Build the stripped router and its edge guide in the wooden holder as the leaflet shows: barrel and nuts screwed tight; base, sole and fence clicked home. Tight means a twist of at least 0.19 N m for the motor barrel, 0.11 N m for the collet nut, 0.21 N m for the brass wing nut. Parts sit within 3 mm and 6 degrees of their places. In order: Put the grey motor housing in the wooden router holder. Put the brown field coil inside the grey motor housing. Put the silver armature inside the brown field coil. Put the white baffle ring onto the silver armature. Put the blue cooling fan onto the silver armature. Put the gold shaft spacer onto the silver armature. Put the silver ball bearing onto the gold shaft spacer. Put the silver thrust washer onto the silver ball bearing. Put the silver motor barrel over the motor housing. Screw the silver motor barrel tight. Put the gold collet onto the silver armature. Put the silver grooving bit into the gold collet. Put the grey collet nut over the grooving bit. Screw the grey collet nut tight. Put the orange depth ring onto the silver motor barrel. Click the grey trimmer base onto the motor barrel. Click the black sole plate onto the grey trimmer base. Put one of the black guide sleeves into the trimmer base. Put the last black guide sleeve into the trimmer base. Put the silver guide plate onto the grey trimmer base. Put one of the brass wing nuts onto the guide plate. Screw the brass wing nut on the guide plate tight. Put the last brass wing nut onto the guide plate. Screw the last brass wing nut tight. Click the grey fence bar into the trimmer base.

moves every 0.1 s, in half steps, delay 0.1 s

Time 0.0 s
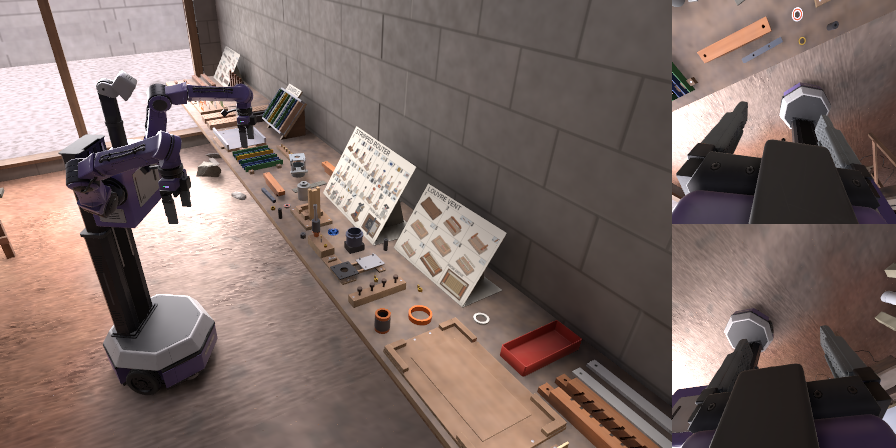C532 R381687559500600500491500400094e305662577 L397707751500600500491500400094e318647725

hold
R500496500 L500496500
R500486500e500486500 L500486500e500486500
R500472500e500472500 L500472500e500472500
R500454500e500456500 L500456500e500456500
R498440500e503444504 L498442500e498446502
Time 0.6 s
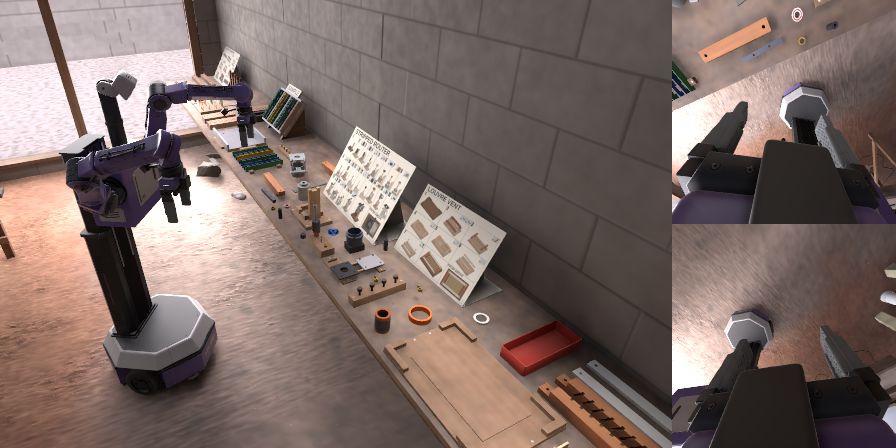C532 R381685559500600500491500400094e305661577 L397705751500600500491500400094e318646725

R498434500e503440506 L498434500e498442502
R500432502e503438506 L500432500e498442502
R500436502e503440504 L500436500e500442502
R500440500e502442502 L500440500e500442502
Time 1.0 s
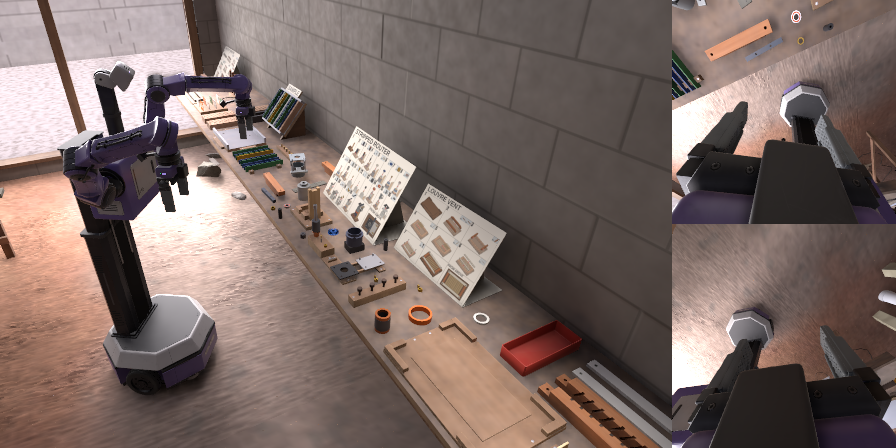C532 R381676559500600500491500400094e305652578 L397695751500600500491500400094e317637725

R500444500e500444500 L500442500e500444500
R500448500e500446498 L500446500e500444500
R500448500e500446498 L500448500e502444500
R500446500e500444498 L500446500e500444500
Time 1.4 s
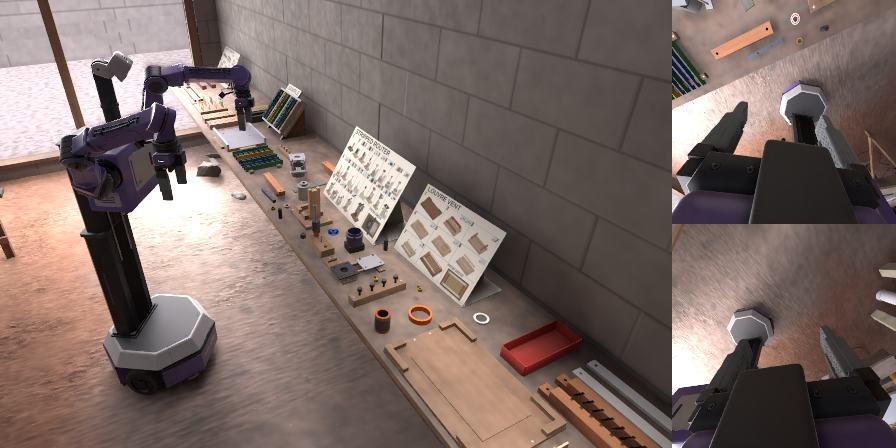C532 R381667559500600500491500400094e305643578 L397687751500600500491500400094e317628725

R500444500e500444500 L500444500e500444500
R500442500e500444500 L500444502e500444500
R500444500e500444500 L500444502e500444500
R500448500e497446496 L500448502e502444498
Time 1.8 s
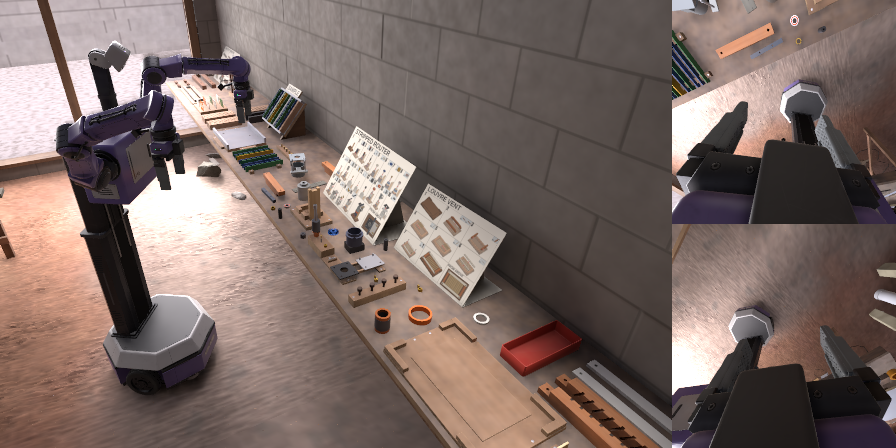C532 R381658559500600500491500400094e305634578 L397677751500600500491500400094e317619725

R500458500e495450491 L500458500e501446496
R500472500 L500474500
R500486500
hold
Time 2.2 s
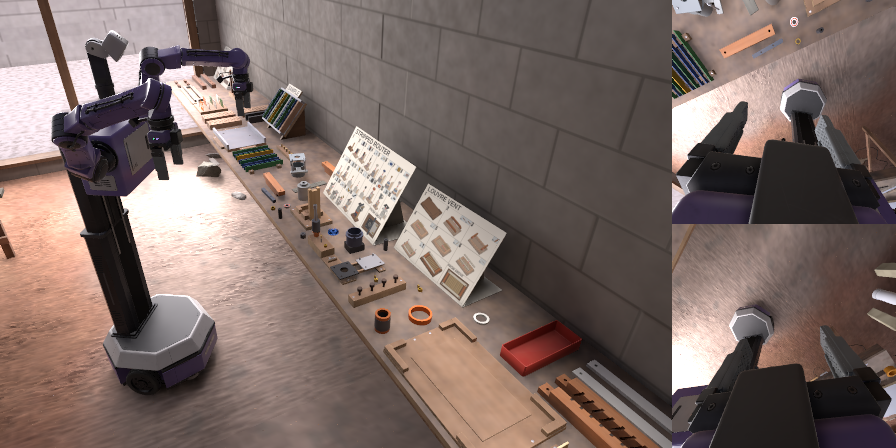C532 R381651559500600500491500400094e305626577 L397670751500600500491500400094e318611725

L500498500
hold
hold
hold
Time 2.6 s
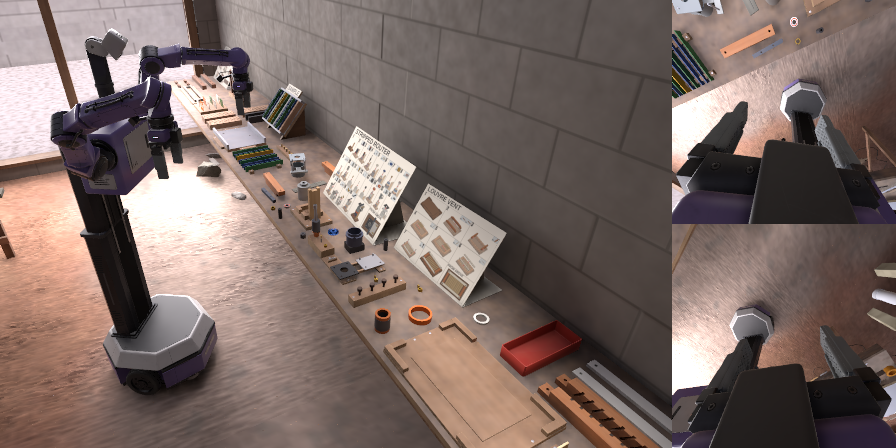C532 R381650559500600500491500400094e305625577 L397670751500600500491500400094e318610725

L500500498
L499508496498500502500
L499522490497502508500e510498513
L496540484494504513500e518498526
L495558477491506519500e525498537
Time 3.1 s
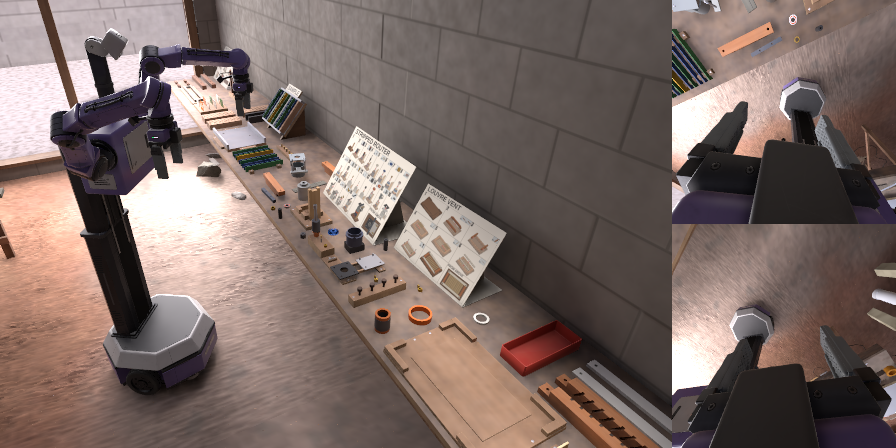C532 R381650559500600500491500400094e305625577 L397672750498600499490499401094e318610725

L491572467487508524500e533500548
L486582456484510529500e541502559
L480590444482514531500e548506570
L475592435478516533500e552512580
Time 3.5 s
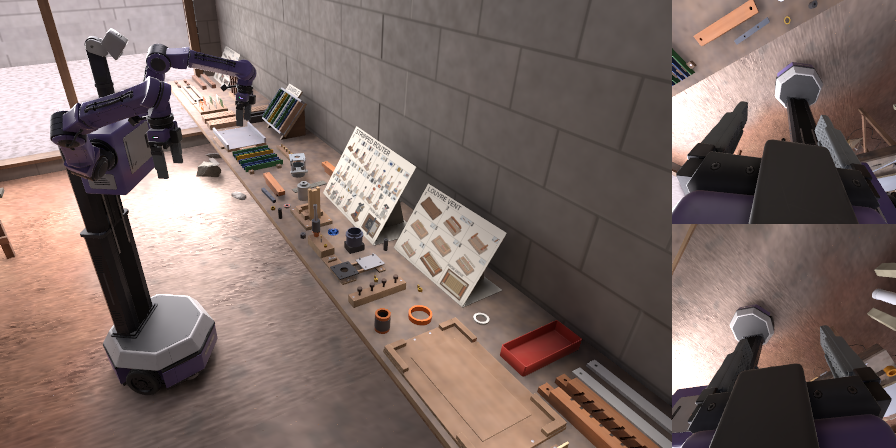C532 R381650559500600500491500400094e305625577 L396683745485599493486491401094e323610732

L469588424476518534500e557520591
L464580416472520532500e559528601
L461566409470520528500e558538611
L461548407465520525500e555548619
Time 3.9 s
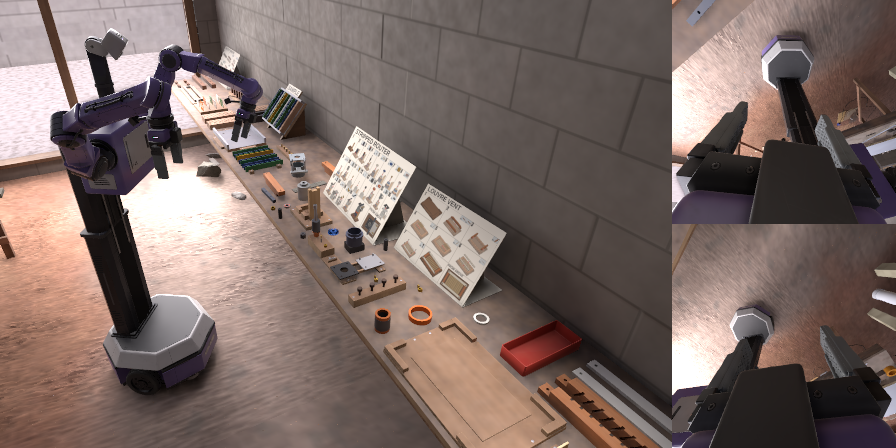C532 R381650559500600500491500400094e305625577 L391697733466592483480475405094e332613745

L465526406462520519500e552558626
L474504413459516512500e545570631
L483482424458512504500e535582634
L494466442457504498500e523594638
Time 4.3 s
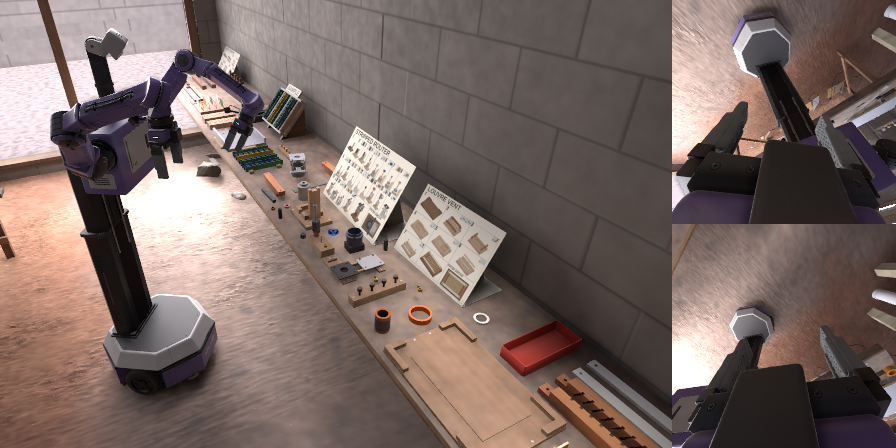C532 R381650559500600500491500400094e305625577 L385702718453583470474455415094e340621764

L501458467459496496500e513608637
L508466499463488495500e499620637
L508484531469482496500e486632631
L507512562477476497500e469642626
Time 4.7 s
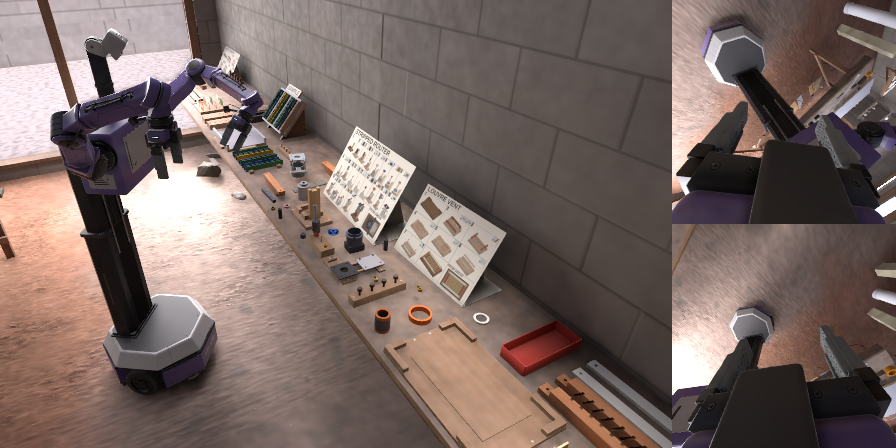C532 R381650559500600500491500400094e305625577 L385696712455576453474438426094e343636785

L502540589488470500500e450644616
L496566614500462500500e426638607
L490580633510456501500e408622594
L485588650520450499500e390602582
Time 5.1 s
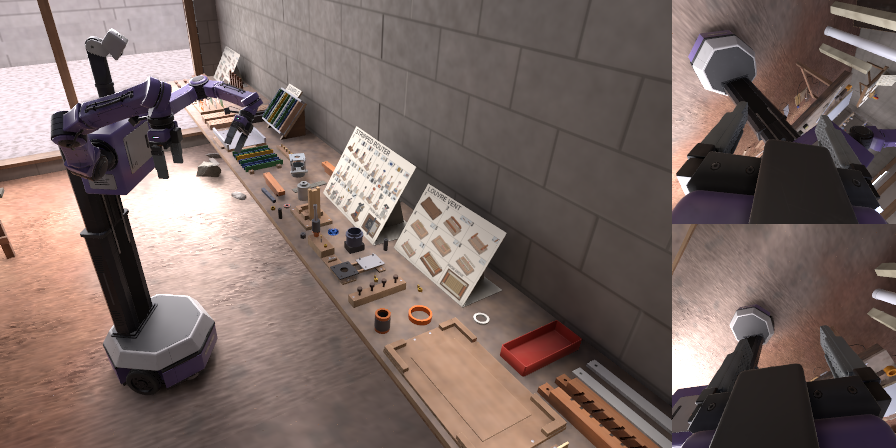C532 R381650559500600500491500400094e305625577 L385703726464573441485434427094e337659804

L478586663528448500500e377578570
L474580673536446499500e370554555
L466568678542444500500e368534541
Re500498500 L459556680548446499500e371512530
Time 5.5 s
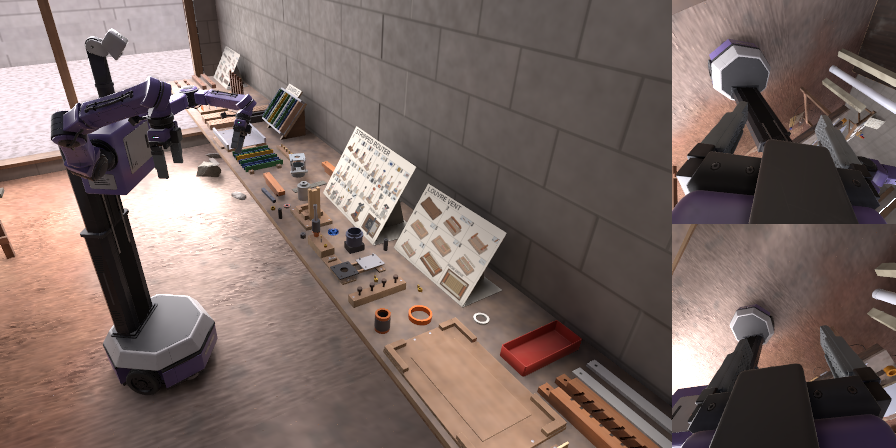C532 R381650559500600500491500400094e305625577 L382716751482581445508445417094e319673816

L452542674552448499500e379494517
Re498498500 L447528669556452498500e388474510
L446512663557456500500e399462502
L449500642553462501500e417460498
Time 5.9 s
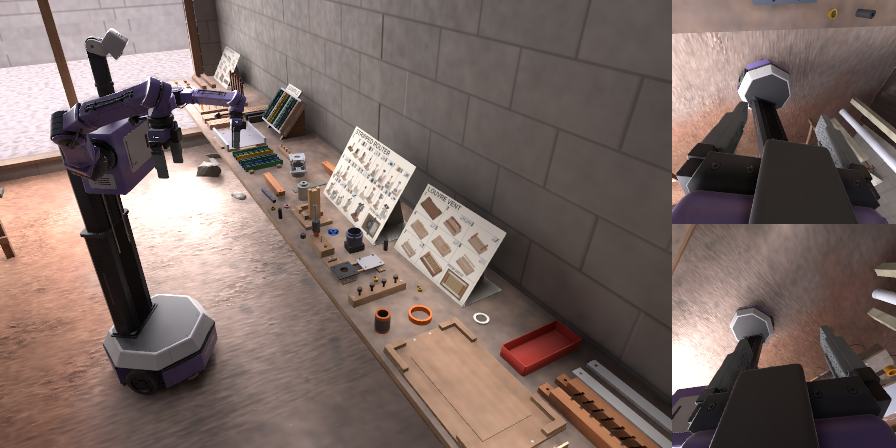C532 R381650559500600500491500400094e305625577 L375723779496594465532469411094e299674820

L455490623548468499500e432456491
L460486601542476500500e446462491
L467484579535482501500e458466492
L474484558526486500500e471472492
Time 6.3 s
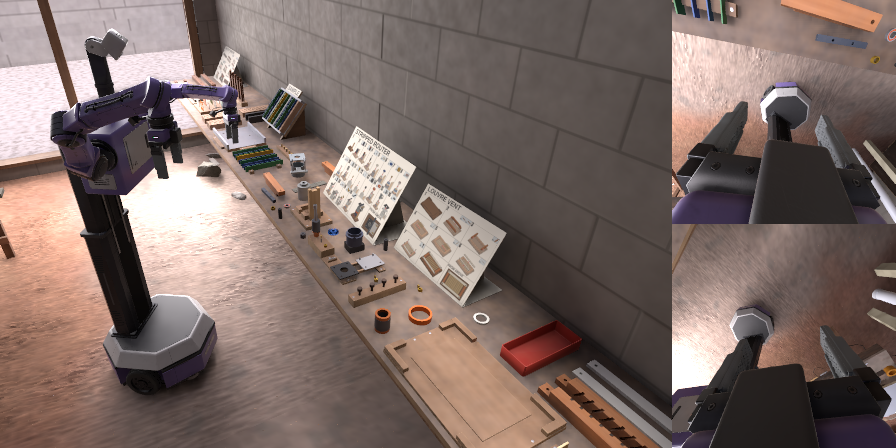C532 R381650559500600500491500400094e305625577 L368722798500600490548491413094e286667820

L483490539e483482494
L491494521510496501500e490490497
hold
L498500502
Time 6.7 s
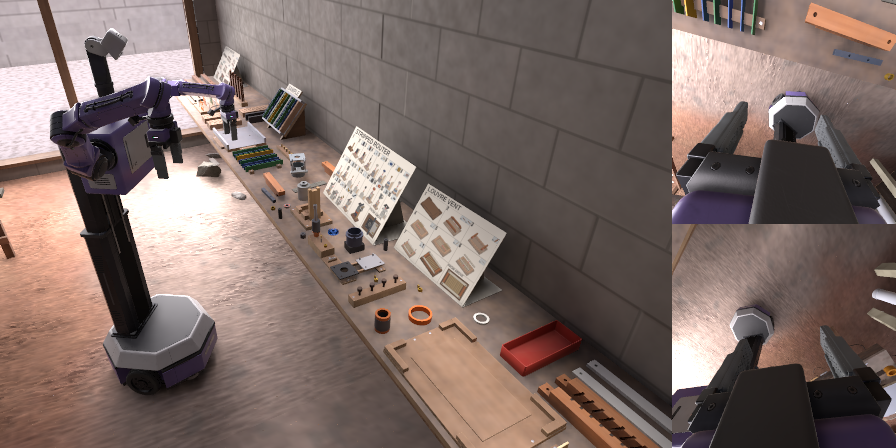C532 R381650559500600500491500400094e305625577 L366720805500600499552499415094e283664819

hold
hold
hold
B501500498
B506500492
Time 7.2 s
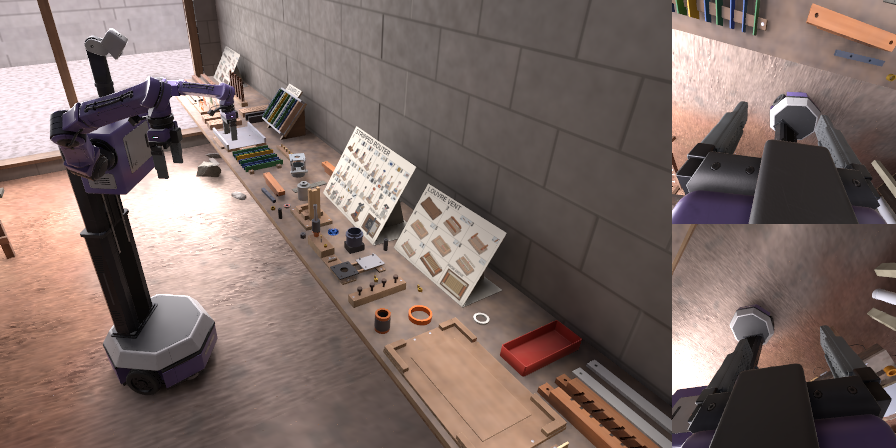C532 R381650559500600500491500400094e305625577 L365720805500600500552500415094e282664819

B514500483
B523499473
R507504495 L510500497 B531499463
B538498454
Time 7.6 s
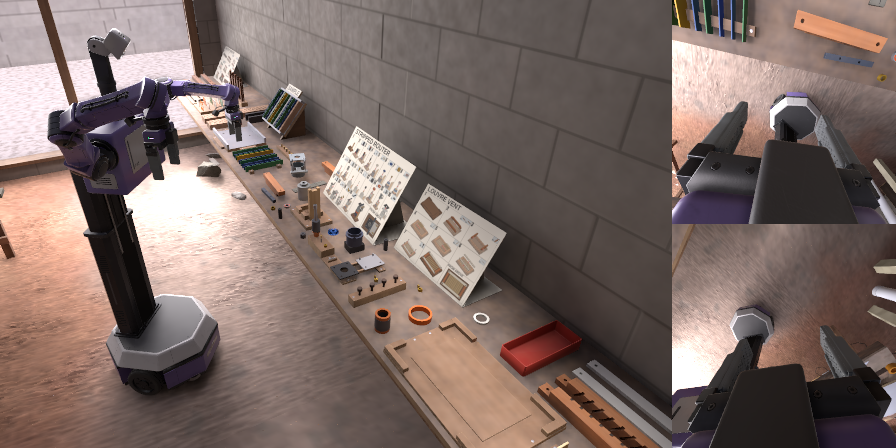C532 R379649554500600500486500401094e305625575 L375720800500600500548500412094e294664817

L505500495 B544498447
R499502496 B550497440
R497502496 B555497434
B560496428
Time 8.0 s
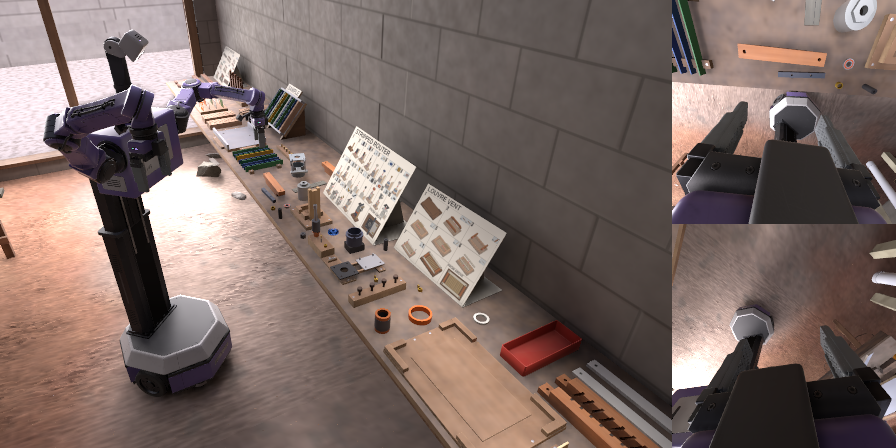C532 R377650539500600500474500404094e305625568 L405720783500600500536500407094e331664809

L503500495 B564496424
B567495420
R499502496 B568495418
B568495417
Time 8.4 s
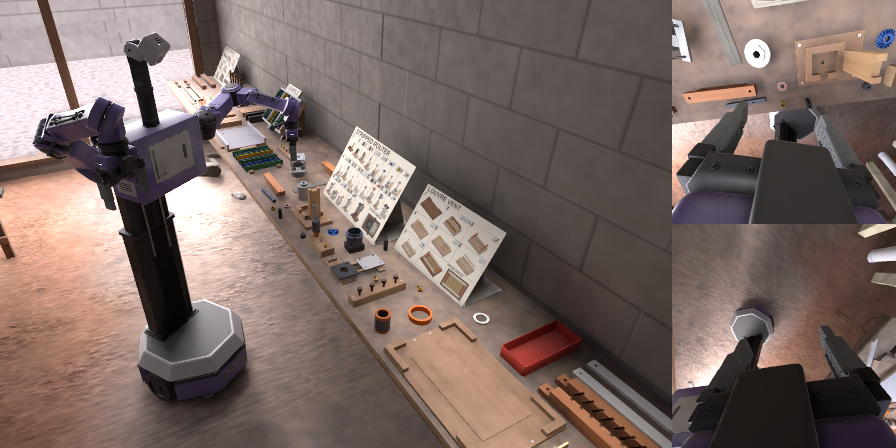C532 R366650511500600500451500413094e303625558 L453720741500600500512500401094e383664787

B568495419
B567495419
B565495422
B561495427
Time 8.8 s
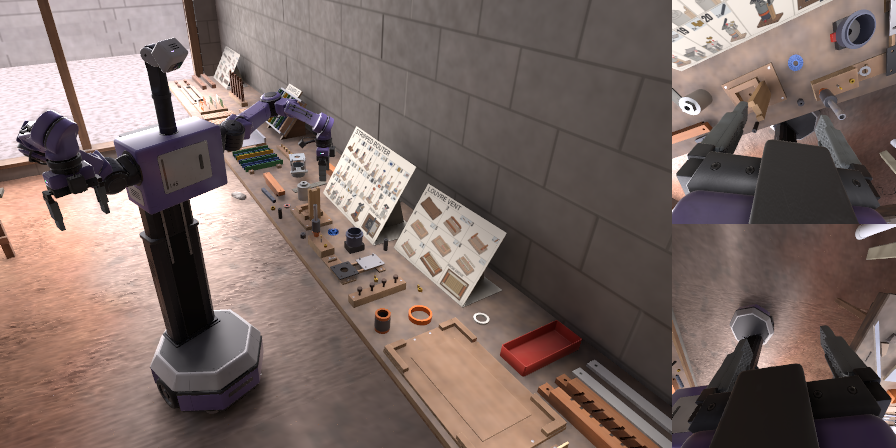C532 R350650490500600500433500426094e299625548 L485720695500600500491500400094e433664751

B557496433
B552496439
B547497445
B540497453
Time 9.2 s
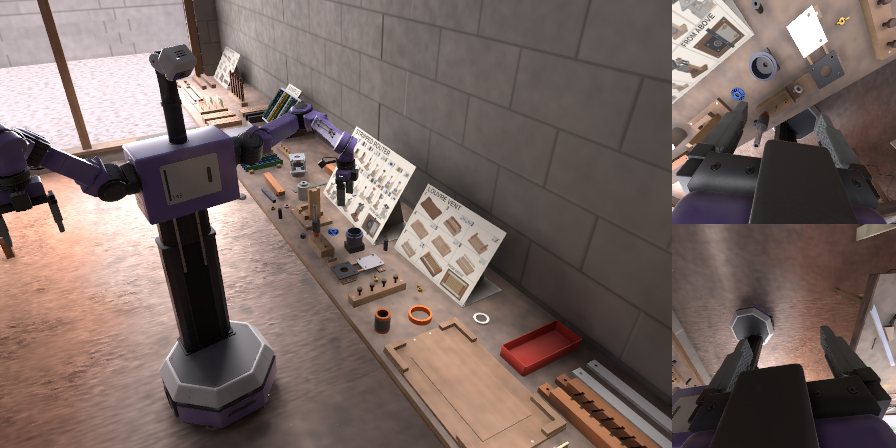C532 R331650472500600500419500442094e293625541 L507720644500600500470500405094e466664711

R500498502 L499498504 B533498462
B525498471
B517499481
L499498508 B509499490
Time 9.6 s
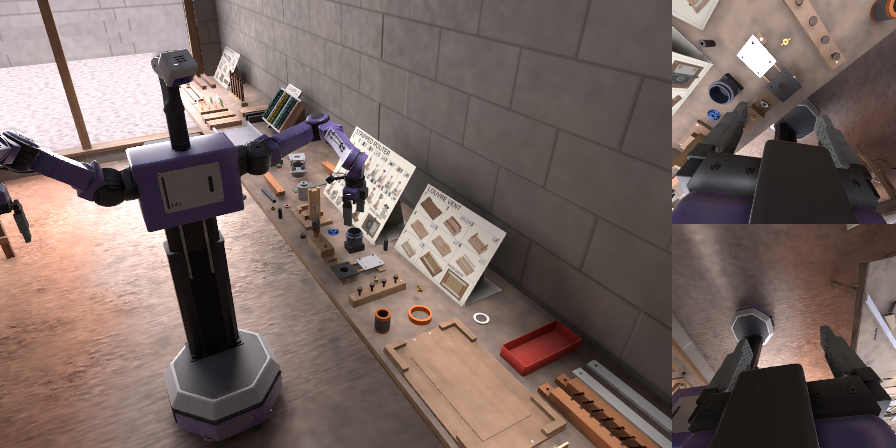C532 R316650462500600500411500454094e290625537 L515720607500600501456500410094e482664685

R501496506 B505499497
B507499502
R502500502 B513499507
B521499514
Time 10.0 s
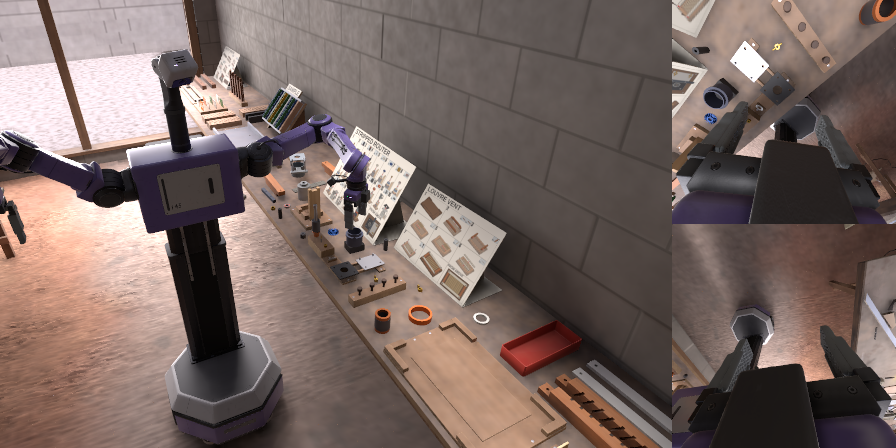C532 R315650461500600500410500455094e290625534 L516720603500600500455500411094e484664680

B528500522
L503504495 B536500529
R506500497 B542501534
B548501537
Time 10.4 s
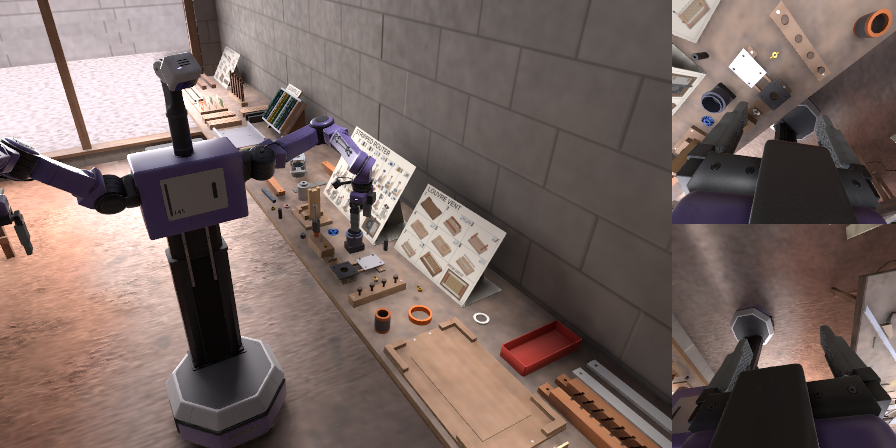C532 R327650448500600500412500452094e299625521 L522720599500600500459500409094e487664675

L502500502500498500500 B553502542
R504500497 B559503544
B563503547
B567504547
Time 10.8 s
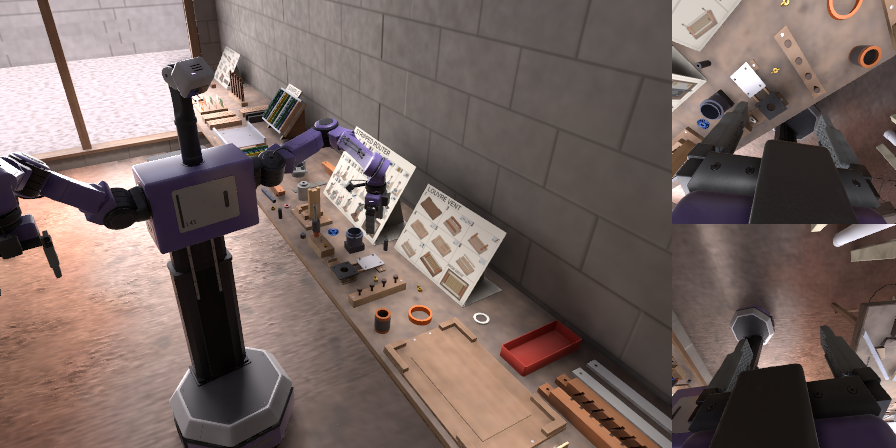C532 R356650426500600500418500443094e320625495 L533720596500600500469500405094e491663668

B570504549
L502502502 B572504549
B574504548
B575505549
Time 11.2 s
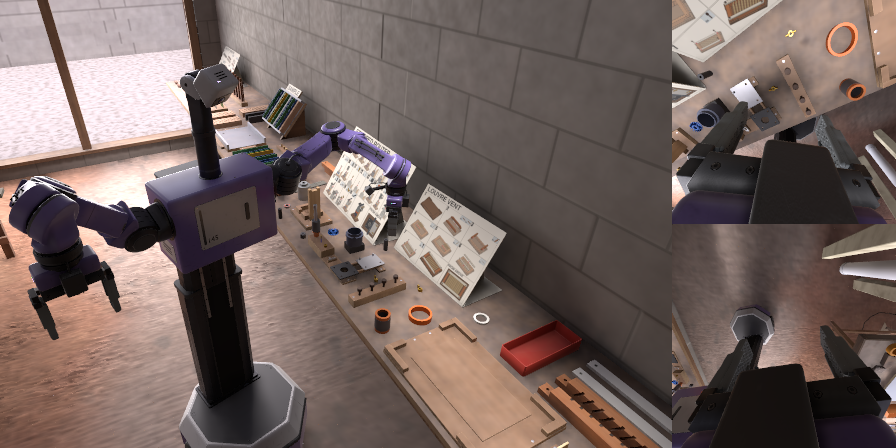C532 R397650400500600500426500432094e353625464 L550720593500600500482500402094e498663659

R502500500 B574505548
B573504545
B572504543
B569504543
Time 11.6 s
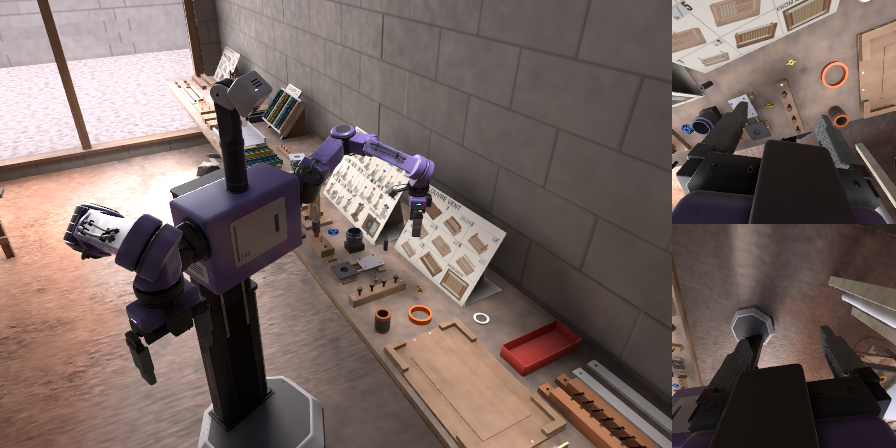C532 R445650379500600500437500422094e391625437 L568720592500600500497500400094e507663650

B566504541
B562503536
B557503534
B552503531
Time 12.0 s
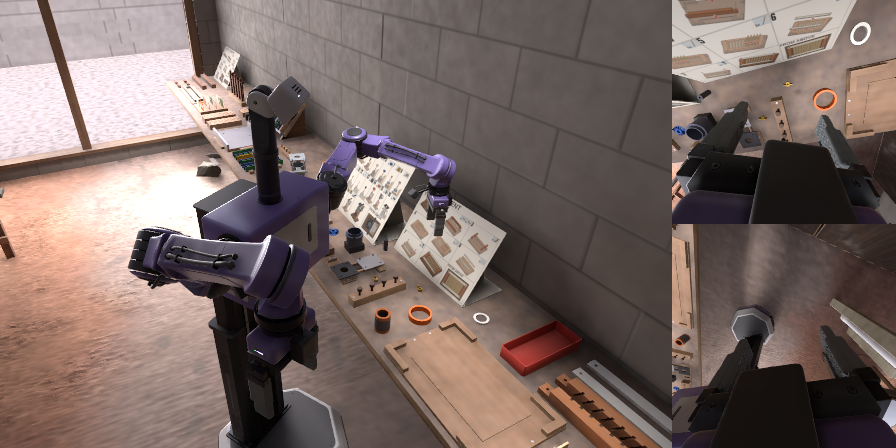C532 R490650367500600500447500415094e429625417 L585720594500600500509500400094e516663643

B547502528
B541502523
L498498500 B534502520
R494498501 B527501515
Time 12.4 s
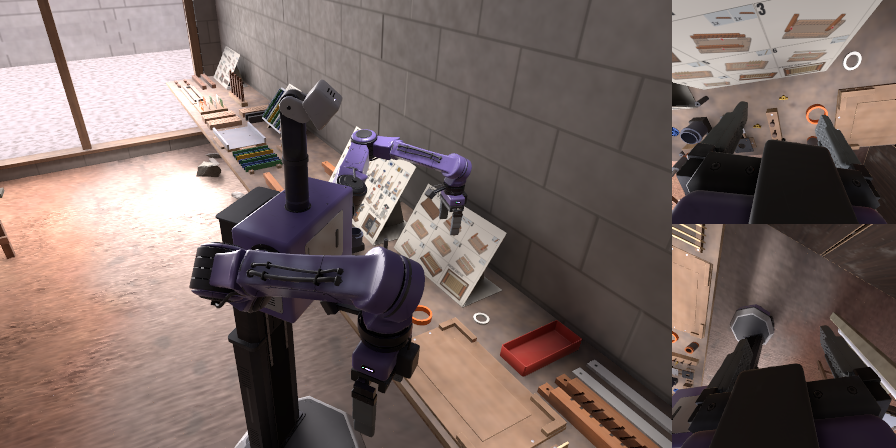C532 R522650361500600500455500411094e457625405 L596720596500600500518500402094e523663639

R492498501 L498498500 B519501509
B512501505
B505501504
B501501507
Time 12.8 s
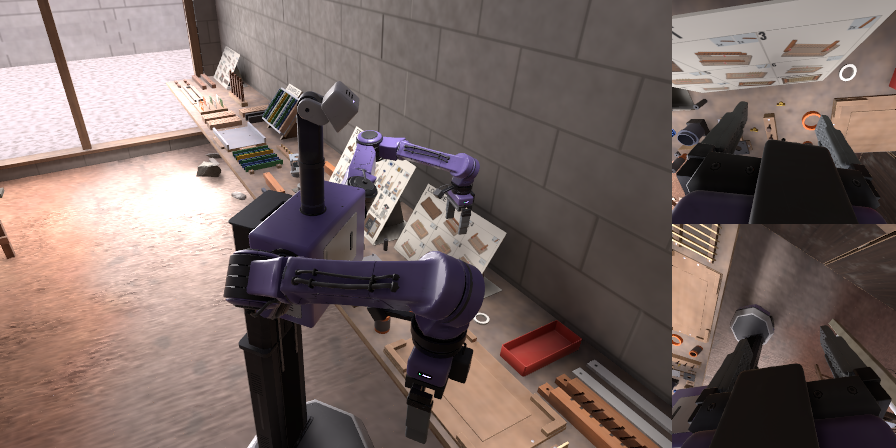C532 R536650359500600500458500409094e469625401 L602720596500600500522500402094e528664637

B499501516
B500501529
R505500503 L500502502 B500501540
R507500505 L501502504 B500501549
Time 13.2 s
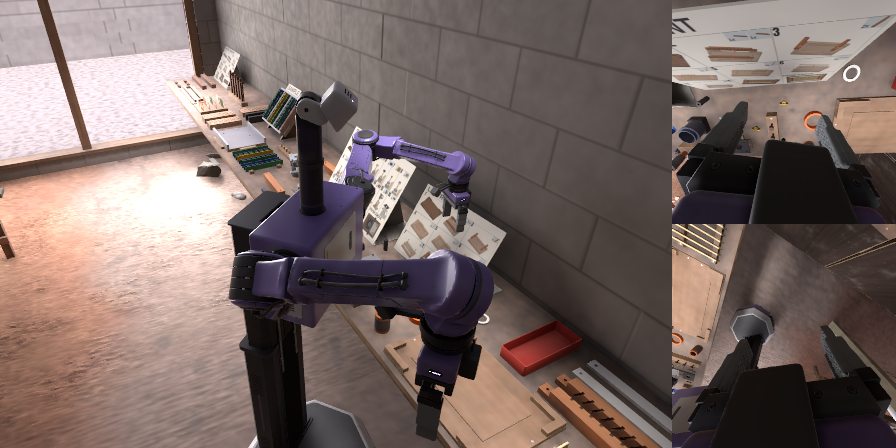C532 R541650361500600500462500408094e474625401 L598720601500600500526500403094e523664639

B500501556
B500501563
B499501569
R500498502 B499501575
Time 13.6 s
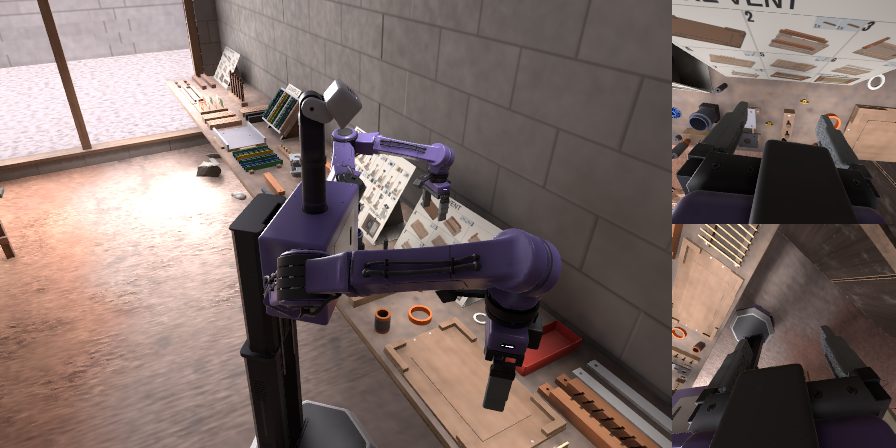C532 R563650372500600500475500403094e493625402 L586720617500600500539500408094e503663645

B499501579
B500501581
L498500502 B500501581
R500500500 L498500500 B499501580
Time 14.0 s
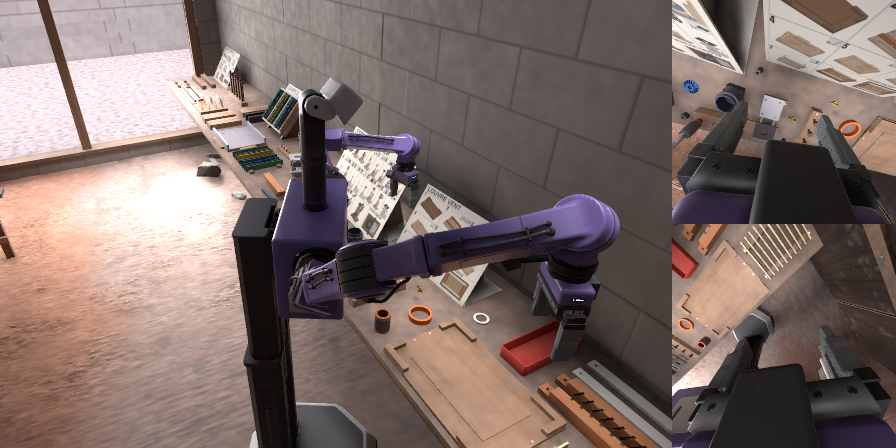C532 R596650400500600500500500400094e519625410 L557720642500600500561500420094e473663648

B499501578
B499501575
B499501569
B499501562
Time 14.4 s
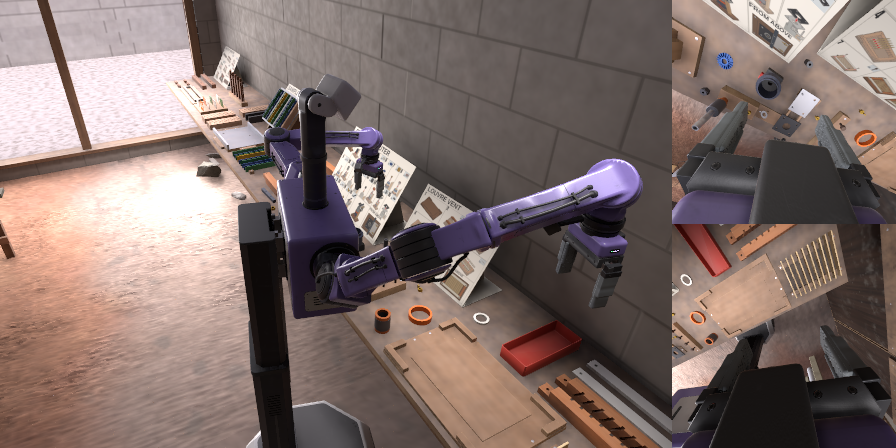C532 R620650431500600500523500403094e542625423 L526720658500600500577500437094e443663644

L502500500 B499501555
B499502546
R499500496 B499502536
L502498498 B499502526
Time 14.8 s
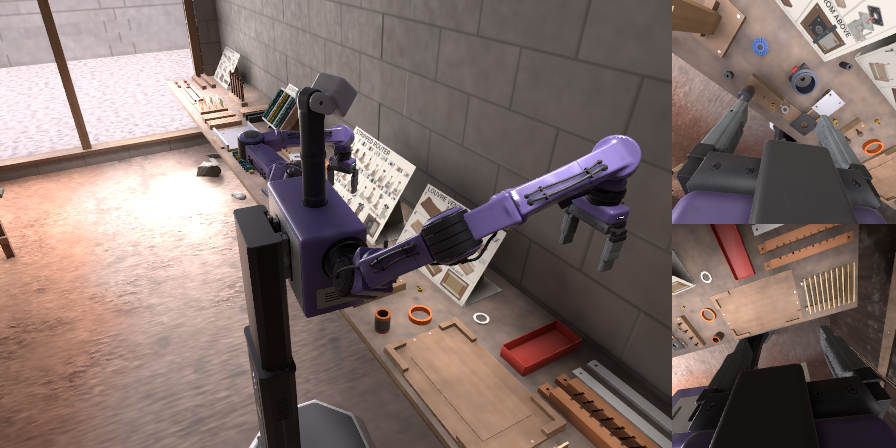C532 R633650456500600500539500408094e557625435 L502720664500600500587500450094e423663637

R499500496 B499502515
R499500494 L504498497
hold
hold
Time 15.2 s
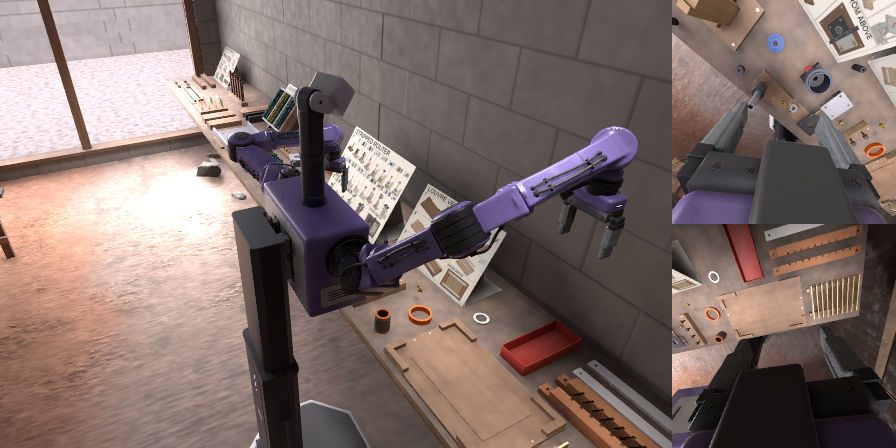C532 R635650464500600500544500410094e561625439 L495720666500600500589500455094e417664634

hold
hold
hold
L517518494500510500481 B500500500
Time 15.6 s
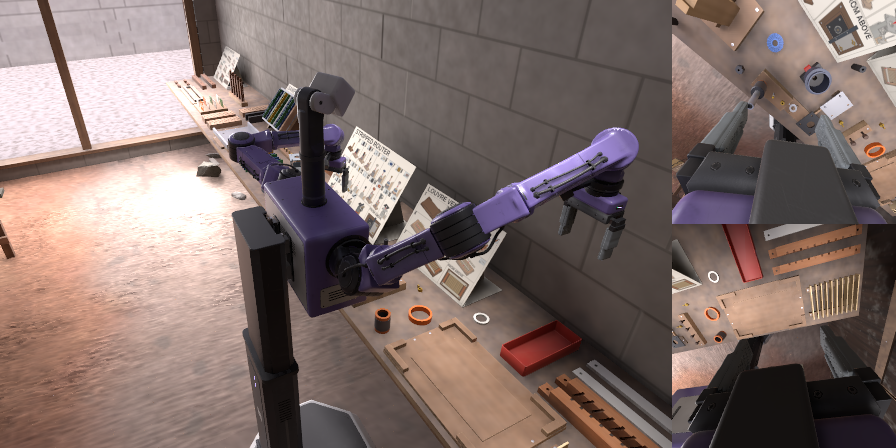C532 R635650463500600500544500410094e561625439 L495720665500600500589500455094e417664634

L537538487500520500500
L561564477500536500500
L581584470498546500500
L588598467500552500500
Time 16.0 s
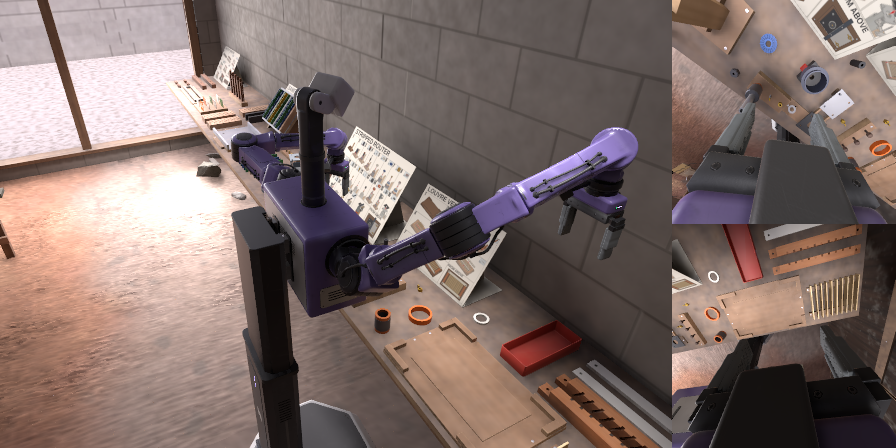C532 R635650463500600500544500410094e561625439 L498723664500600500586500449075e420665637

L588610467500552500500
L573618472500542498500
L555622476500532498500
L532610485
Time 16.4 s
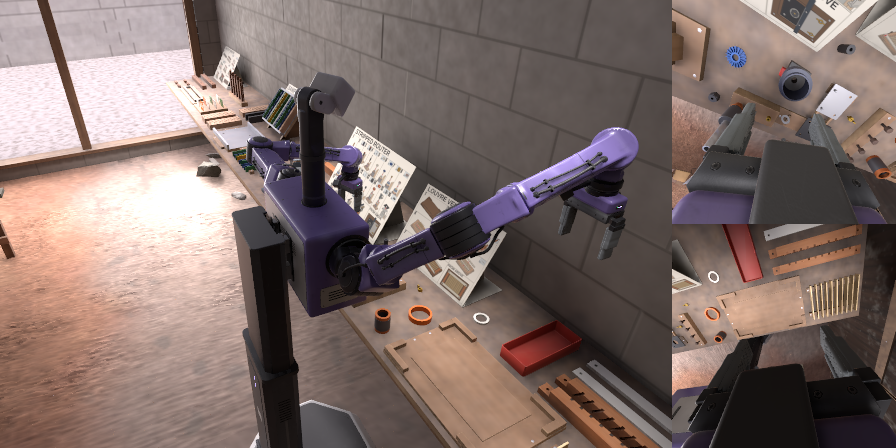C532 R635650464500600500544500410094e561625439 L513741659499600500568500426075e431672645

L515588492
L506554497502504498500
L500528500
hold
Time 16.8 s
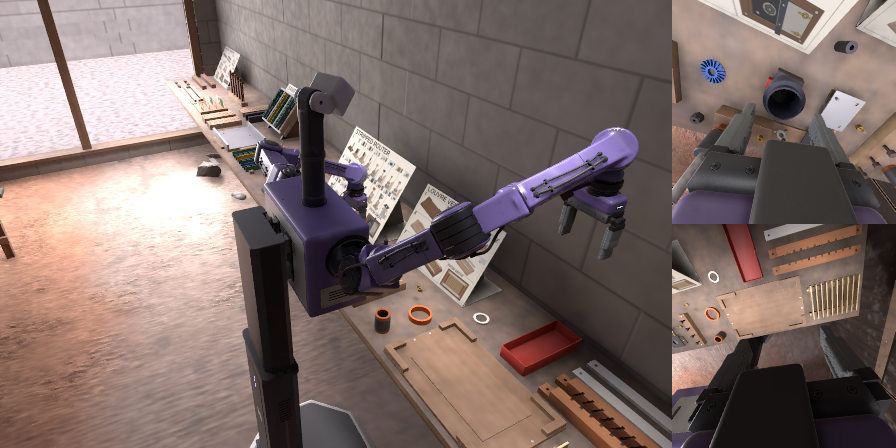C532 R635650464500600500544500410094e561625439 L517756657500600499562500421075e437676648

hold
hold
L500520500
L502540500
